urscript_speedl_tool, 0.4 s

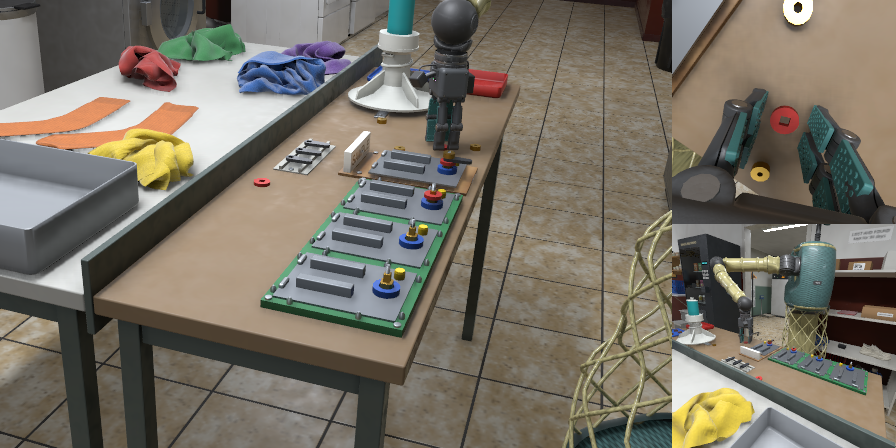R 241 490 1490, 1 100 0, -18 0 98, 43. Camera 515, 2 42 91, 100 -5 0

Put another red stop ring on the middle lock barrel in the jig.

speedl(in_tool([-0.001, 0.002, 0.013, 0.00, 0.00, 0.00]), a=5)
rq_move(157)
